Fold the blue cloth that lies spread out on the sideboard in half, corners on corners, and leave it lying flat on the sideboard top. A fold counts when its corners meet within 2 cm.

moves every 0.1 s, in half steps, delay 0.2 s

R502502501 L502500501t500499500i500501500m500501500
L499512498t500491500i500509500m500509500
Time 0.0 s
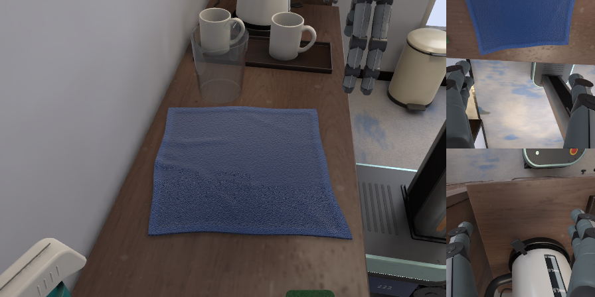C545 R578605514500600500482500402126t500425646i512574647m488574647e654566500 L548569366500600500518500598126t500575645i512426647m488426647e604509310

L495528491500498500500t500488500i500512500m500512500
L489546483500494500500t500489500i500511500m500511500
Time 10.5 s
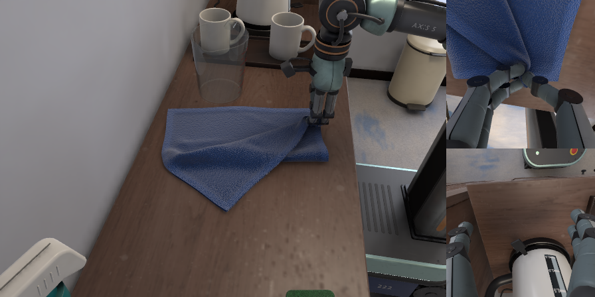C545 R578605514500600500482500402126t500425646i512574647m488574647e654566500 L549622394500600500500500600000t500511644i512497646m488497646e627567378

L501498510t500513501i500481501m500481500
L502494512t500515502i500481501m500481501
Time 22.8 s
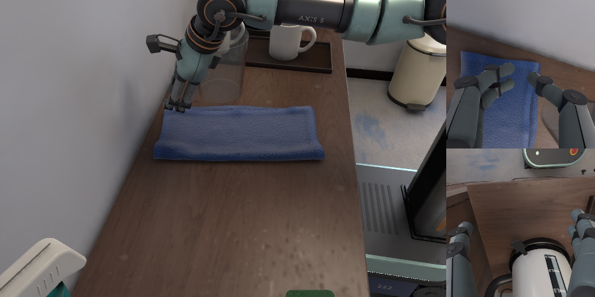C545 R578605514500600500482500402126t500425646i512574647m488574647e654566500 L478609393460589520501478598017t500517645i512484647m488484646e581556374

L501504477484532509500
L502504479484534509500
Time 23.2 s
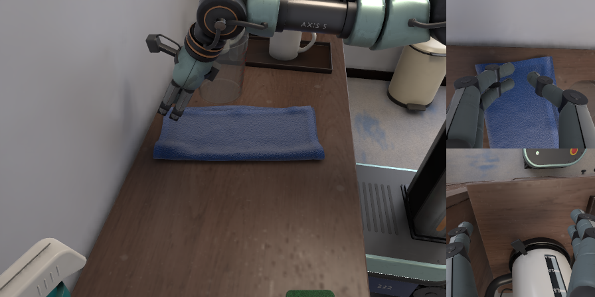C545 R578605514500600500482500402126t500425646i512574647m488574647e654566500 L478610388459589520526491596017t500517645i512484647m488484646e582556371

L501504477484534509500
L501504477484534509500
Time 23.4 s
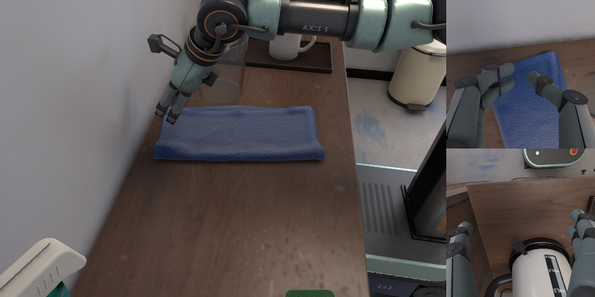C545 R578605514500600500482500402126t500425646i512574647m488574647e654566500 L478610386459589519538497593017t500517645i512484647m488484646e582555370

L503506476483532507500
L502510479483532507500
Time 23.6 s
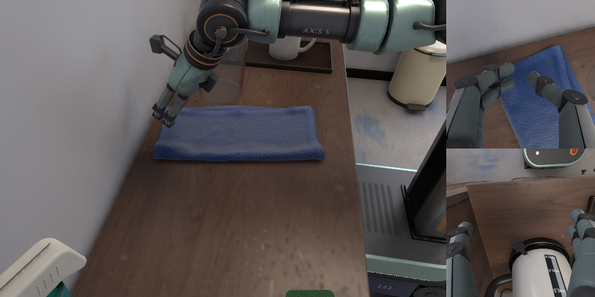C545 R578605514500600500482500402126t500425646i512574647m488574647e654566500 L478610384459589519549504587017t500517645i512484647m488484646e582555368

L503520480485530506500
L500540485489520505500
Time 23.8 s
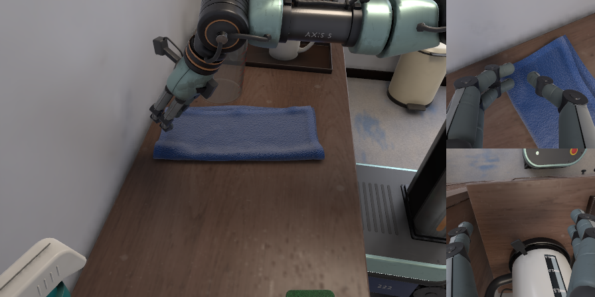C545 R578605514500600500482500402126t500425646i512574647m488574647e654566500 L478611381459589519559510580017t500517645i512484647m488484646e582555367

L502556491495510504500
L501556498
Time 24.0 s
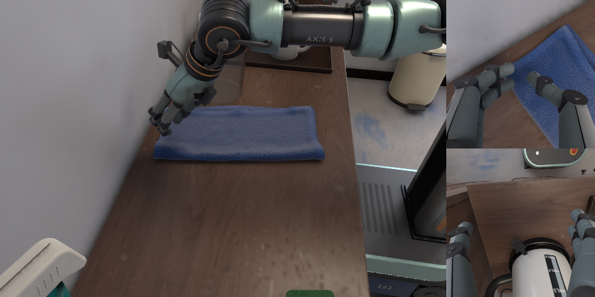C545 R578605514500600500482500402126t500425646i512574647m488574647e654566500 L478613379459589518567516572017t500517645i512484647m488484646e582554366

L502542499
L501520502
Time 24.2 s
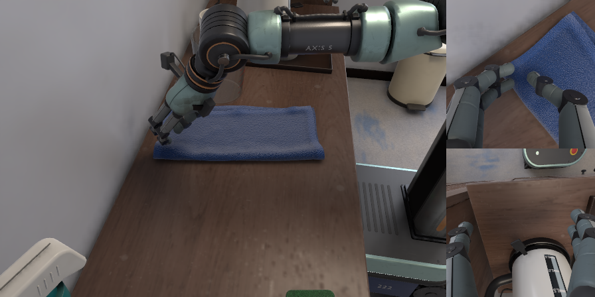C545 R578605514500600500482500402126t500425646i512574647m488574647e654566500 L478618378458589518570518569017t500517645i512484647m488484646e581554367

L502506501
hold
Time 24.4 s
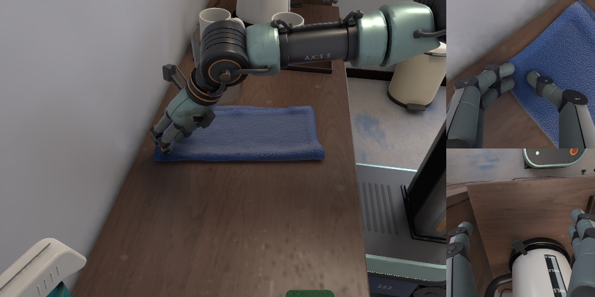C545 R578605514500600500482500402126t500425646i512574647m488574647e654566500 L478624377458589518570519569017t500517645i512484647m488484646e580554368

hold
hold
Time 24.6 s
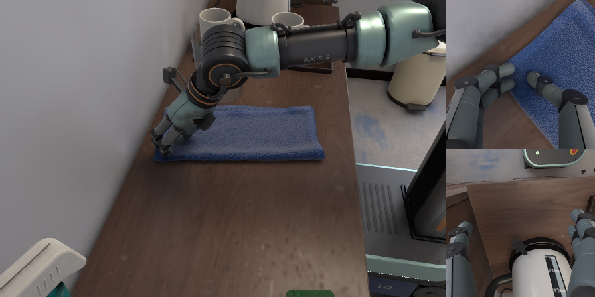C545 R578605514500600500482500402126t500425646i512574647m488574647e654566500 L478624378458589518570519569017t500517645i512484647m488484646e580554368

L502480501t500505500i500496500m500495500
L504456499t500515500i500487500m500487500
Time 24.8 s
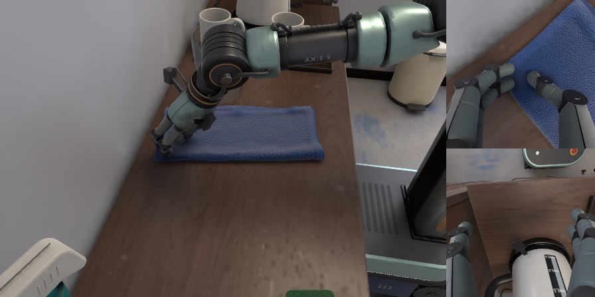C545 R578605514500600500482500402126t500425646i512574647m488574647e654566500 L478624378458589518570519569017t500517645i512484647m488484646e580554368

L512436490t500522500i500479500m500479500
L527432479m500482500
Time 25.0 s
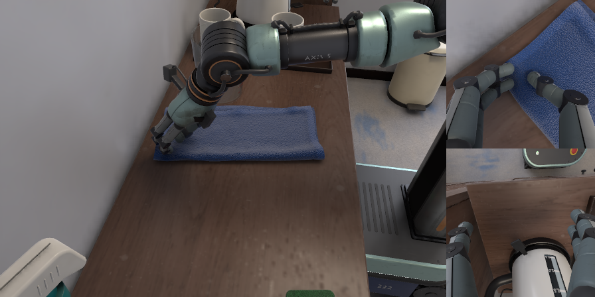C545 R578605514500600500482500402126t500425646i512574647m488574647e654566500 L478621378458589518570519569021t500520645i512482647m488482646e581554368

L551438460t500510500
L571450443t500503500
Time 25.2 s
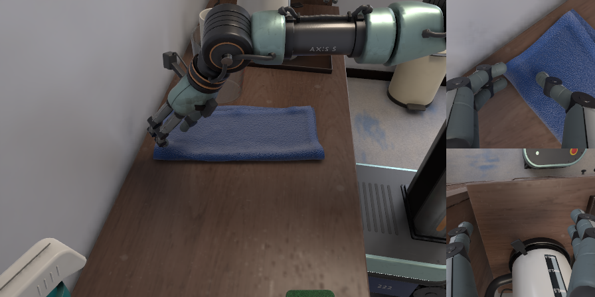C545 R578605514500600500482500402126t500425646i512574647m488574647e654566500 L480614376458589518570519569046t500533646i512470647m488470647e583555365

L581458436
L581460434
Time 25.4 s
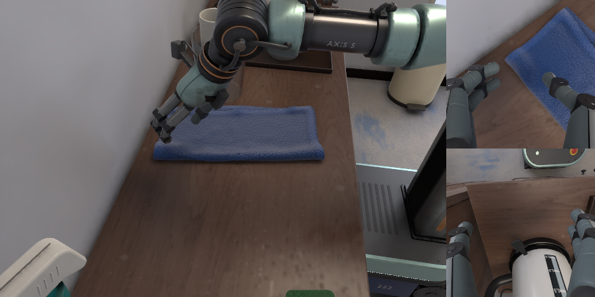C545 R578605514500600500482500402126t500425646i512574647m488574647e654566500 L485608372458589518570519569059t500539646i512463647m488463646e587555359

L581462434
L577462437
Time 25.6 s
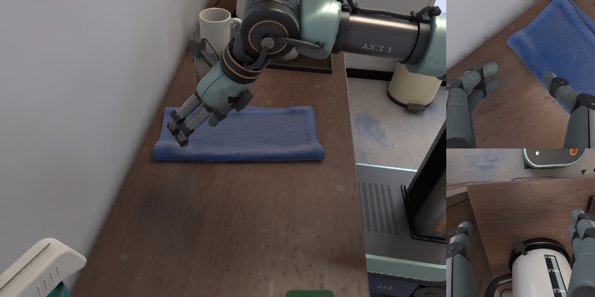C545 R579605514500600500482500402126t500425646i512574647m488574647e654566500 L496602363458589518570519569060t500539646i512463647m488463646e599552343

L573466445
L565470451
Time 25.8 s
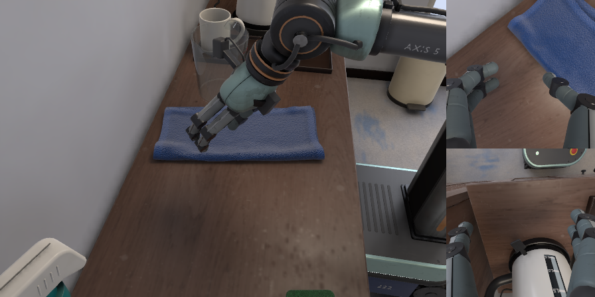C545 R578605514500600500482500402126t500425646i512574647m488574647e654566500 L502599358458589518570519569060t500539646i512463647m488462646e603548337

L549476462
L536482475
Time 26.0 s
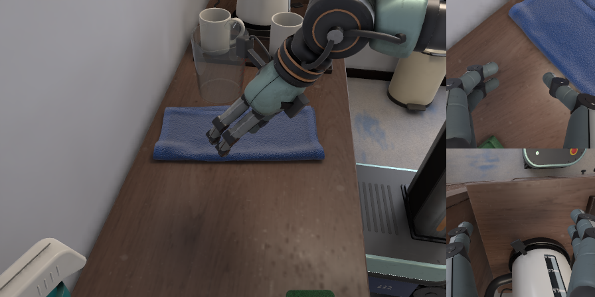C545 R578605514500600500482500402126t500425646i512574647m488574647e654566500 L511595351458589518570519569060t500539646i512463647m488462646e611531319

L519490488
hold
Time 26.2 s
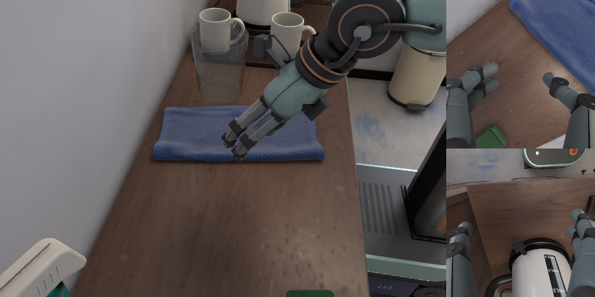C545 R579605514500600500482500402126t500425646i512574647m488574647e654566500 L514593348458589518570519569060t500539646i512462647m488462646e611525315

hold
hold
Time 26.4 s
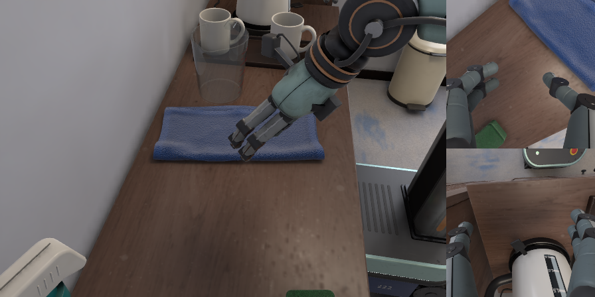C545 R578605514500600500482500402126t500425646i512574647m488574647e654566500 L515593347458589518570519569060t500539646i512462647m488462646e611517312

L492502515500498500500
L480502531500494500500
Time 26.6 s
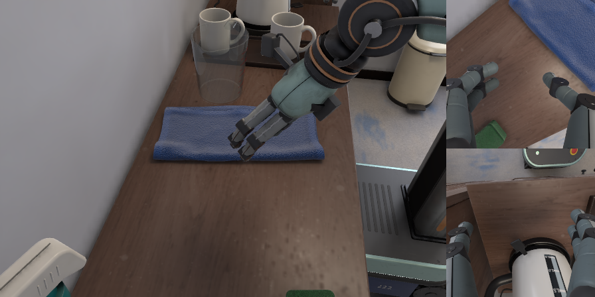C545 R578605514500600500482500402126t500425646i512574647m488574647e654566500 L515593347458589518570519569060t500539646i512462647m488462646e611516311

L466502548498490501500
L455504559498488501500
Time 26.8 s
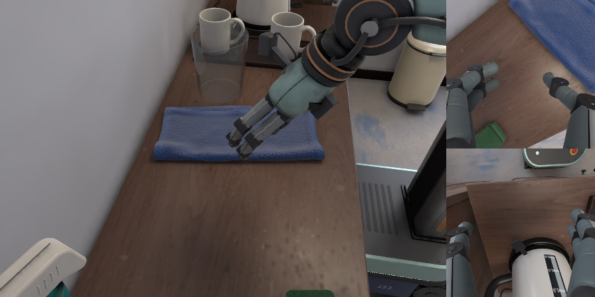C545 R578605514500600500482500402126t500425646i512574647m488574647e654566500 L514593349458589518569518570060t500539646i512462647m488462646e611519313

L444504573500486500500
L439504581500484500500
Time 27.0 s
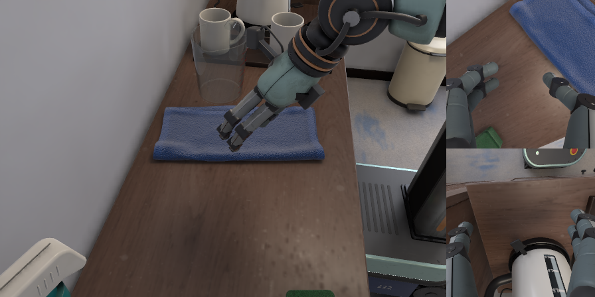C545 R578605514500600500482500402126t500425646i512574647m488574647e654566500 L510593354457589516566519572060t500539646i512462647m488462646e611531319

L439502583498482501500
L442502580498482501500
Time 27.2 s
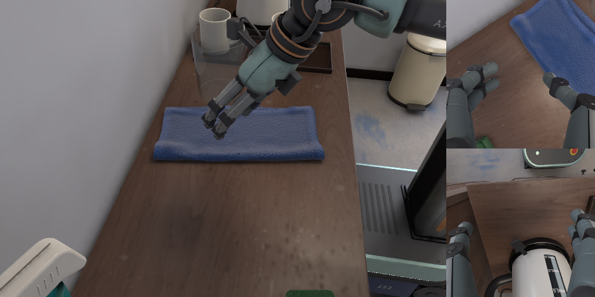C545 R578605514500600500482500402126t500425646i512574647m488574647e654566500 L503593362457589514562518576060t500539646i512462647m488462646e607543330

L448502572500484500500
L459502558501488502500
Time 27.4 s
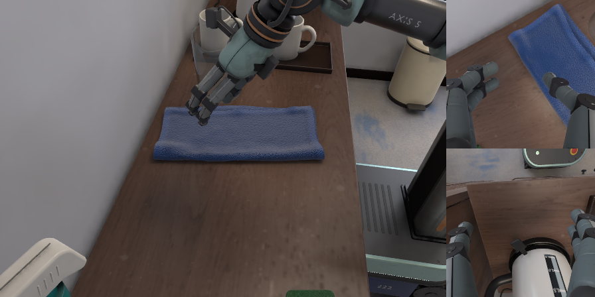C545 R578605514500600500482500402126t500425646i512574647m488574647e654566500 L497594370456589511557519580060t500539646i512462647m488462646e601553344

L469502543501492502500
L479502529498494501500
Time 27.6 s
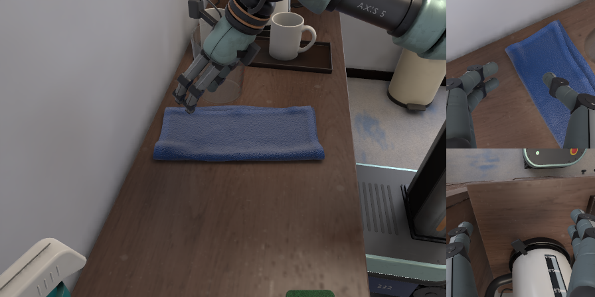C545 R578605514500600500482500402126t500425646i512574647m488574647e654566500 L490594379455589508552518583060t500539646i512462647m488462646e593558360

L490502515
L498502507500498500500
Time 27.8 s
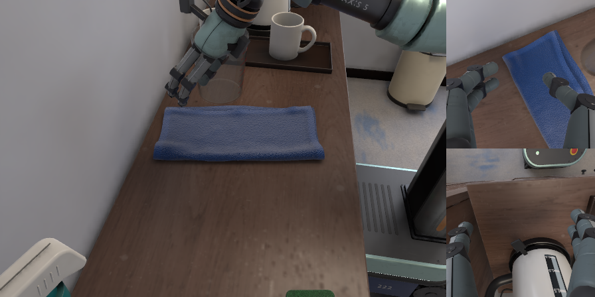C545 R578605514500600500482500402126t500425646i512574647m488574647e654566500 L488594382455589508551519584060t500539646i512462647m488462646e592558363

hold
hold
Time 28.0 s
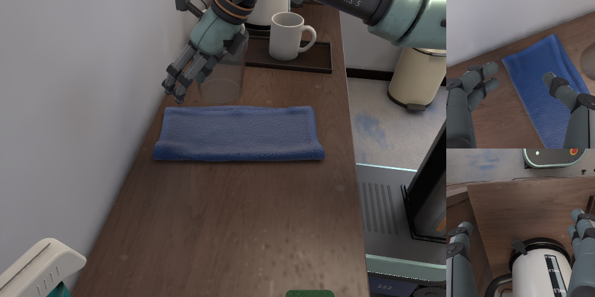C545 R578605514500600500482500402126t500425646i512574647m488574647e654566500 L487594383455589506550519584060t500539646i512462647m488462646e590559366

hold
hold
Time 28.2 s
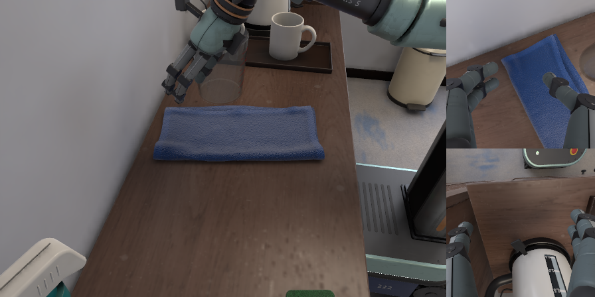C545 R578605514500600500482500402126t500425646i512574647m488574647e654566500 L487594383455589507550519585060t500539646i512462647m488462646e590559366

hold
hold
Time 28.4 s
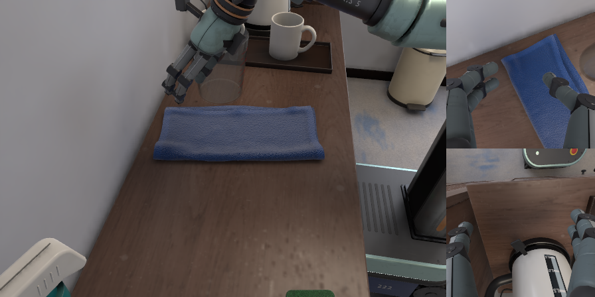C545 R578605514500600500482500402126t500425646i512574647m488574647e654566500 L487594383455589507550519585060t500539646i512462647m488462646e590559366

hold
hold
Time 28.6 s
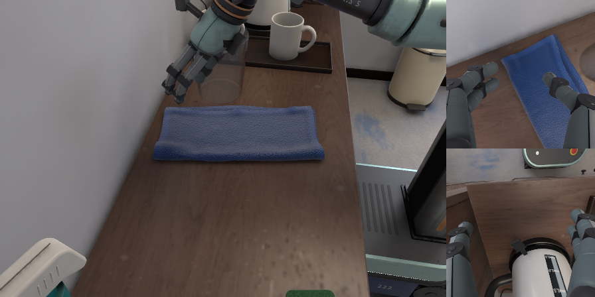C545 R578605514500600500482500402126t500425646i512574647m488574647e654566500 L487594383455589507550519585060t500539646i512462647m488462646e590559366

hold
hold
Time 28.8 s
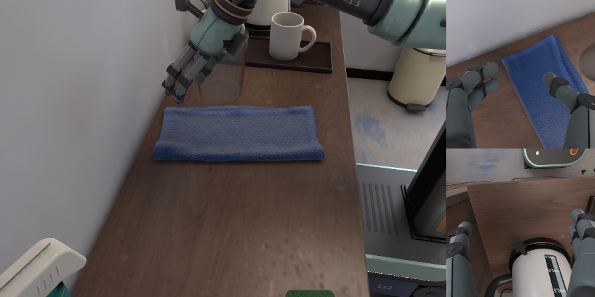C545 R578605514500600500482500402126t500425646i512574647m488574647e654566500 L487594383455589507550519585060t500539646i512462647m488462646e590559366

done
